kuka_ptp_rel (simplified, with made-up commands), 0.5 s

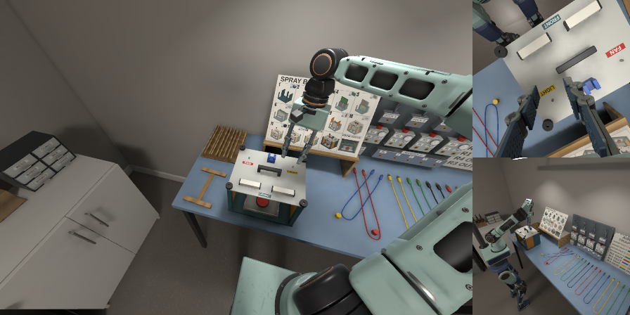R joints 50 56 94 103 -46 90 -111, 431 73 295, -18 6 -98, 28 96 0, 43. Torso joints 438. Base. Head 15 49. Camera -5 155 732, 64 18 -75, 27 -96 0

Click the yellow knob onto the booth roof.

PTP_REL {A1 22.37, A2 -3.30, A3 -0.36, A4 14.19, A5 -2.76, A6 -12.94, A7 18.98}
SET_torso({t1 -0.8})
